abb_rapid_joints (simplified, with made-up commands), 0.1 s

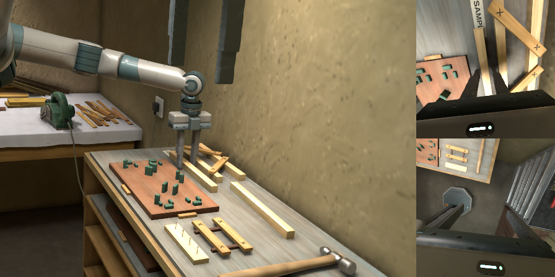R joints 19 118 8 115 -53 103 -154, 340 -498 470, 0 0 -100, 0 -100 0, 128. L joints 76 25 -85 64 79 -83 -56, 743 209 31, 0 0 -100, 100 -8 0, 36. Torso joints 799. Base. Camera -34 -1132 582, 51 81 -29, 85 -51 9
T_ROB_R: MoveAbsJ [19.2,117.6,8.4,114.7,-53.1,102.8,-153.7], v10, fine, tool0;
T_ROB_R: g_MoveTo 128.0;
T_ROB_L: MoveAbsJ [75.6,25.3,-84.9,63.8,78.9,-83.3,-56.0], v10, fine, tool0;
T_ROB_L: g_MoveTo 35.9;
Set_torso [798.8];
Set_base [0.0,0.0,0.0];

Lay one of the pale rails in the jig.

T_ROB_L: MoveAbsJ [75.6,25.2,-85.0,63.7,78.9,-83.4,-56.1], v20, fine, tool0;
T_ROB_L: g_MoveTo 0.0;
Set_base [0.0,-0.1,0.0];
